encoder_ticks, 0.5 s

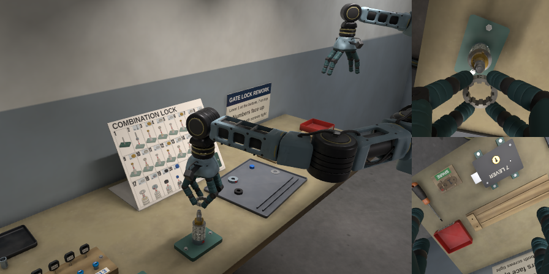R joints 146 32 -126 82 134 -98 -26, 471 -198 379, 0 0 -100, 44 90 0, 112, tips 19 -66 131, 19 66 131, -19 66 131, -19 -66 131. L joints 88 82 -84 67 -92 93 7, 427 607 142, 0 0 -100, 93 36 0, 13, tips 19 14 129, 19 -15 130, -19 -14 130, -19 14 130. Torso joints 657. Base. Camera -143 1153 660, 66 -64 -39, -69 -72 2
3711,2418,620,2977,3571,931,1750,112,19,-66,131,19,66,131,-19,66,131,-19,-66,131,3054,2976,1087,2814,1002,3112,2123,13,19,14,129,19,-15,130,-19,-14,130,-19,14,130,657,0,0,2048

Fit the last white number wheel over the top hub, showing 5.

3711,2418,620,2977,3571,931,1750,112,19,-66,131,19,66,131,-19,66,131,-19,-66,131,3015,2963,1081,2712,1065,3077,1991,0,19,8,128,19,-7,127,-19,-1,125,-19,3,126,657,0,0,2048
